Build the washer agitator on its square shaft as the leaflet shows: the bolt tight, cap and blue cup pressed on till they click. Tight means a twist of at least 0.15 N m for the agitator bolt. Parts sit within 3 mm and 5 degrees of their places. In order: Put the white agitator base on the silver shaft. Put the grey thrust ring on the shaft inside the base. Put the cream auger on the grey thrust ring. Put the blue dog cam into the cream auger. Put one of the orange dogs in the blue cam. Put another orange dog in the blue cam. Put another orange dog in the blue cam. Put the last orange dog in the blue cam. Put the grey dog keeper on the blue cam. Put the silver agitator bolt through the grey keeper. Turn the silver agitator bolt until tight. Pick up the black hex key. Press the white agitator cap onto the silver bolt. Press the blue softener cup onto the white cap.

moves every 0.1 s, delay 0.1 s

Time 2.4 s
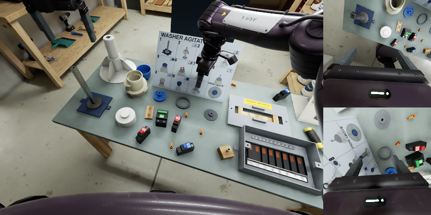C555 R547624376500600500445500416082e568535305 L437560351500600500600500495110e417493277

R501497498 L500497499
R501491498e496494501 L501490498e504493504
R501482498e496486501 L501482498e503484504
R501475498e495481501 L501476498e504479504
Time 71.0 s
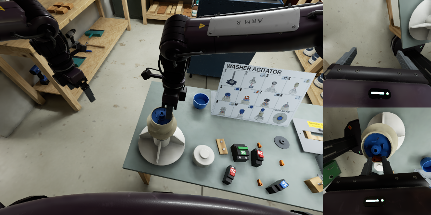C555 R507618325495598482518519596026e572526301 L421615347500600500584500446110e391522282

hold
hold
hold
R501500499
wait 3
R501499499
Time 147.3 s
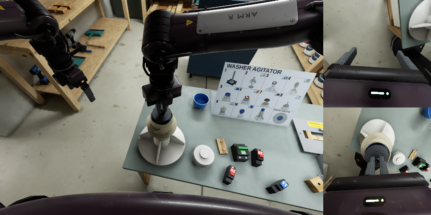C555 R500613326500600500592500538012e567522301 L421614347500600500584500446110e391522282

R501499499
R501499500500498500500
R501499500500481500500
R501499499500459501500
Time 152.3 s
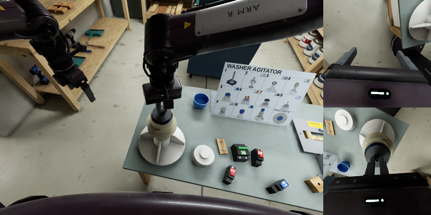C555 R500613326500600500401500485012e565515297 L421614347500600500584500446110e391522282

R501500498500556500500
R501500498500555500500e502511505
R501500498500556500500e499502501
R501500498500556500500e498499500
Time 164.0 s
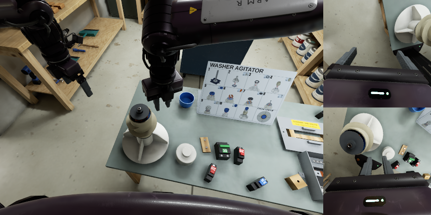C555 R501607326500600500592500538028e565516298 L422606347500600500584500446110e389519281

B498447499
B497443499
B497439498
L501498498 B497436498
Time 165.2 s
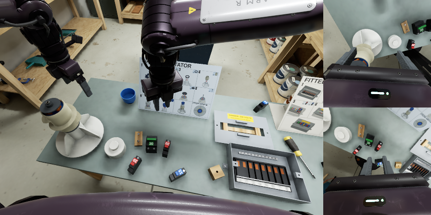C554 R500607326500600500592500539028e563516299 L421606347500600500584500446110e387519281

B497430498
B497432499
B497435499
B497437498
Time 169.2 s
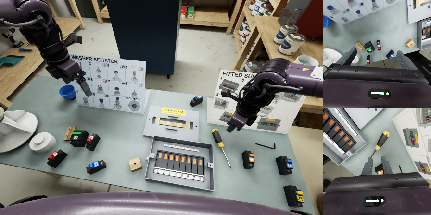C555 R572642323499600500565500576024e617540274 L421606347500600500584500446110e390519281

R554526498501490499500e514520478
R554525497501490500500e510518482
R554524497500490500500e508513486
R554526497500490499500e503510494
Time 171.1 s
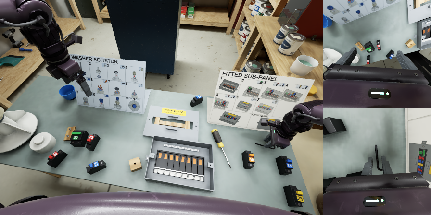C555 R630680321500600500533500594024e623560265 L421606348500600500584500446110e390519281

hold
hold
hold
R498508499
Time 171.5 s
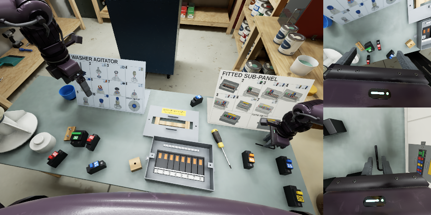C555 R630680321500600500533500594024e623560265 L421606348500600500584500446110e390519281

R497517499
R497517499
R498513499
R499507498500499500500
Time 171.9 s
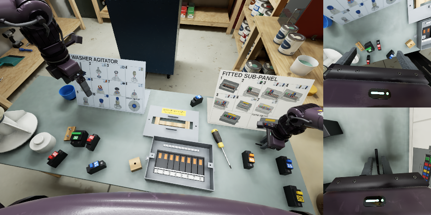C555 R629686321500600500533500594024e621563267 L421606348500600500584500446110e390519281

hold
hold
hold
R500500498500500500476
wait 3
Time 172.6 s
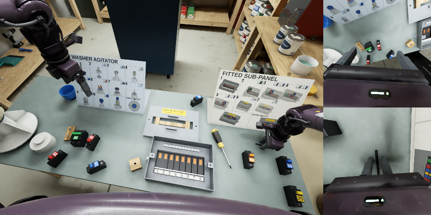C555 R629687322500600500532500595024e621564268 L421606348500600500584500446110e390519281

hold
R500501499
hold
hold
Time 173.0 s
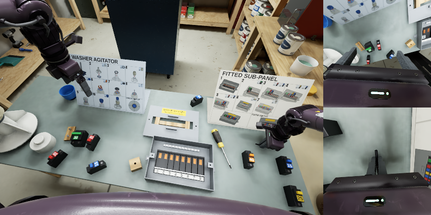C554 R629687321500600500532500595006e621564268 L421606348500600500584500446110e391519281

R499491500 L493505498
R498474500 L481514497
R485463501500503503500e508481491 L468524494e486518495
R463464503500507508500 L458531490e481525490
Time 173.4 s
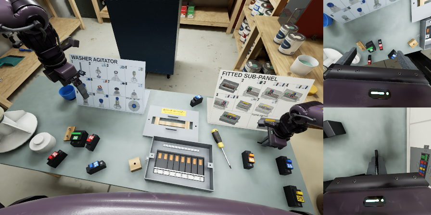C555 R627680321499600500533500594005e622561265 L415610347500600500584500445110e388521280

R447469505499510512500 L453535486e479530486
R439473506499511514500 L453535482e479533483
R437476507498512515500 L455533478e481531480
R437476507498512515500 L457532474e482528474
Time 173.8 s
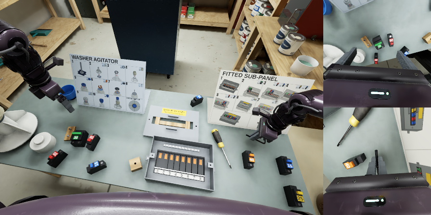C555 R604667324481598501546508588005e625556262 L395626341501600500584500446110e379534273

R436476507498511516500 L459530471e484529472
R436475507497511516500 L460529467e487526471
R436475507496511516500 L461529464e490521470
R436475507495511516500 L462528463e492518469
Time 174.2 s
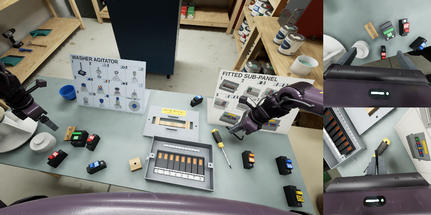C554 R576656328459591502558524578005e625556263 L377640327500600500584500445110e372547259

R437475507495511516500 L464526461e495515469
R438474507495510515500 L466525459e495511470
R438475506494510515500 L468523458e497507472
R438474507493510516500 L470521460e498504475
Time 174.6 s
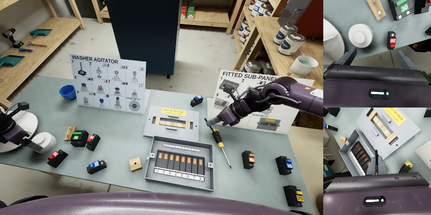C554 R548645332440580503562543565005e623558267 L361652310501600500584500445110e369554244

R438474507493509516500 L474518464e500503480
R439474507492508516500 L480514469e501503482
R439474507492508516500 L485511475500500501500
R440474507492508516500 L488508480
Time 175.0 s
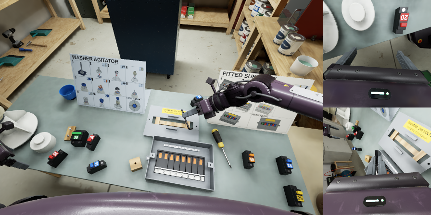C554 R523635335425566504558562553005e618562274 L351659297500600500584500445110e369555234

R440474507491507516500e480517519 L493504488
R440473507490507516500e476516522
R439473507490506515500
R440474507491506515500
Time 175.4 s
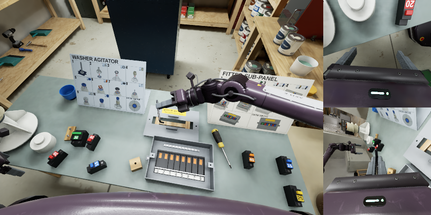C554 R492622339411545504543584534005e610570282 L347662291500600500584500445110e369556231

R440473507490505516500
R441473507490504516500
R442473507490504515500e459521516
R445474507490503515500e457518514
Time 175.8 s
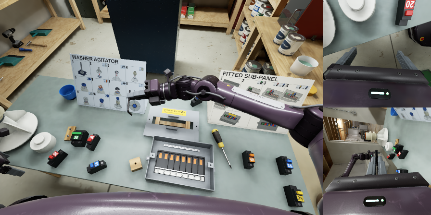C554 R465610342403523505524596517005e595581290 L347662291500600500584500445110e370556230

R451477506491502513500e457516511
R458481505492502511500e461514507 L501499499
R467485504494502509500e467510505
R477489502496501507500
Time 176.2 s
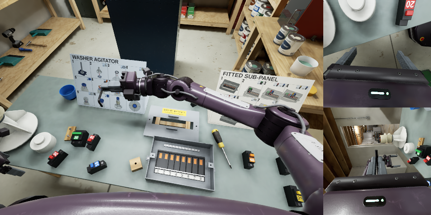C554 R444601345400505506505600503005e578588295 L348662291500600500584500445110e370556230

R487493501498500504500
R495497500
hold
hold
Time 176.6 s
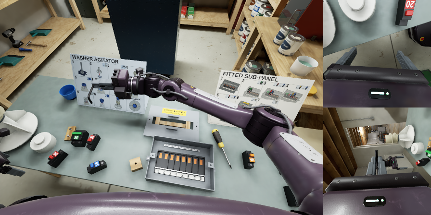C554 R438598346400500506500600500005e570590296 L348662291500600500584500445110e370556230

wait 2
R502499499
R503500498 L500499500
hold
L501499499
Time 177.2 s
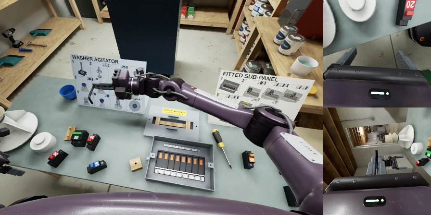C554 R439599346400500506500600500005e571590296 L347662292500600500584500445110e370556231

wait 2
B501501500
B502506502
B504512504
B506518506
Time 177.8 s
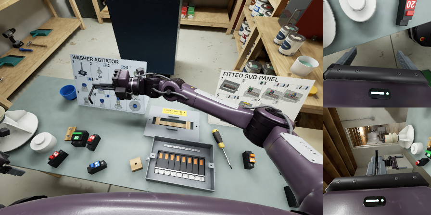C554 R438599346400500506500600500005e570590296 L347662292499600500584500445110e369556231

R498499499499500500500 B509524508
B511530511
B512534512
B513538513
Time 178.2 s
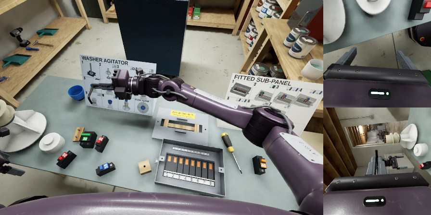C554 R438598346400500506500600499005e567590297 L347662292500600500584500445110e367555232

R502499499 B515543515
B517547517
B518550517
B518552518
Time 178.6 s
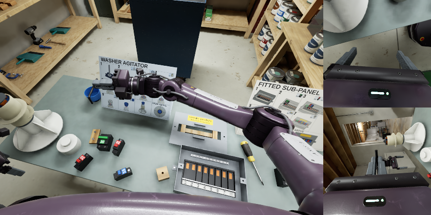C554 R438599346400500506500600499005e570590296 L347662292500600500584500445110e369556231

B518554519
B519555519
B519556519
B519555519
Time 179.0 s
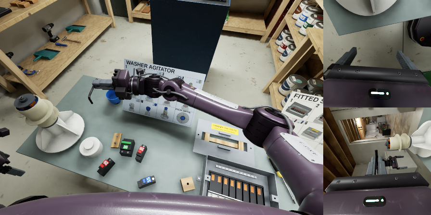C554 R439599346400500506500600499005e571590296 L347662291500600500584500445110e370556231

B519554519
B518552518
B517550517
B517547516
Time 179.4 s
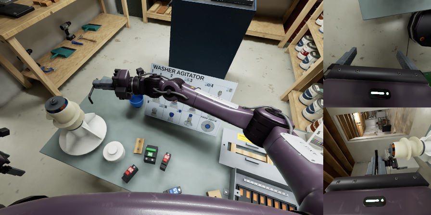C555 R439599346400500506500600499005e571590295 L348662291500600500584500445110e370555230

B515543515
B514539514
B512534512
B510529510
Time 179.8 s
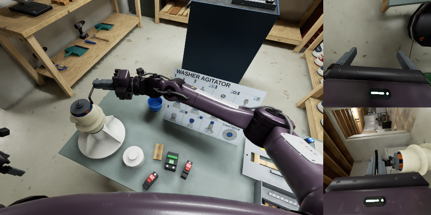C555 R439599346400500506500600499005e572590295 L348662291500600500584500445110e370555230

B508524509
B507518507
B505512504
B502506502
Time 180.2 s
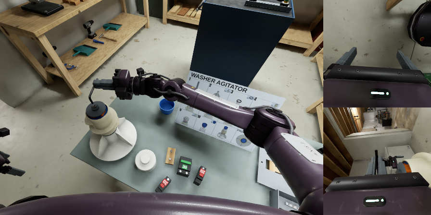C554 R439599346400500506500600499005e572590295 L348662291500600500584500445110e371556230

hold
hold
hold
hold
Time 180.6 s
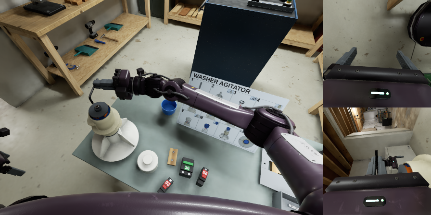C554 R439598346400500506500600499005e571590295 L348662291500600500584500445110e370556230

hold
hold
hold
hold
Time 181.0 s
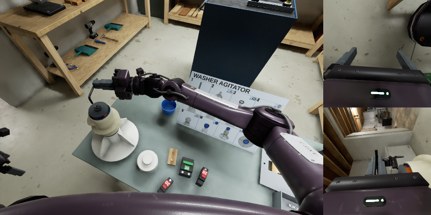C554 R439599346400500506500600499005e571590295 L347662292500600500584500445110e370555231

hold
R501500499
R503504500
R506508500501500500500
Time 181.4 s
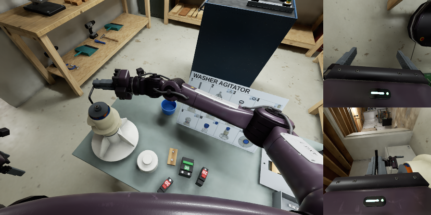C554 R439599346400500506500600499005e571590296 L347662292500600500584500445110e370556231

R506510500501501500500
R504508499
R502505499
hold
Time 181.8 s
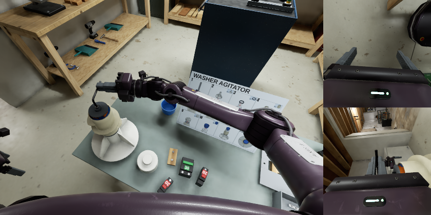C554 R440603346400500507500600500005e571591294 L347662292500600500584500445110e370555231

R501501499
R501502499
R501502498
R501502498
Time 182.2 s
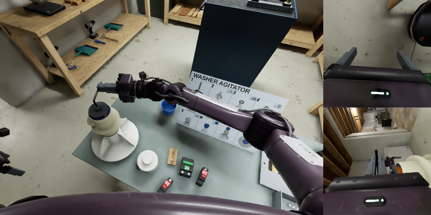C554 R441604347400500507500600500005e571592294 L347662292500600500584500445110e370556231

R501501499
hold
hold
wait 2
R505499498501506500500
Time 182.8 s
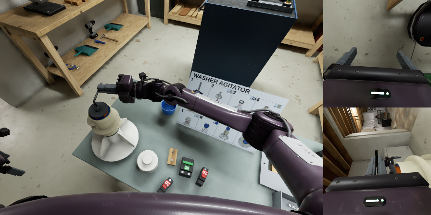C554 R440605347400500507500600500005e571592294 L347662292500600500584500445110e370556231

R508500498501512500500
R509499498500513500500
R509499497500513500500
R509499497500512500500e508509490
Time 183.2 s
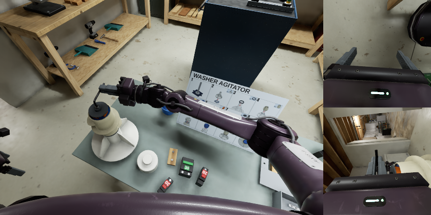C554 R443605346402501521501600501006e575596290 L347662292500600500584500445110e370556231

R508499497500511500500e506507492
R507499497500510500500
R507499497500509500500
R507499497500508501500
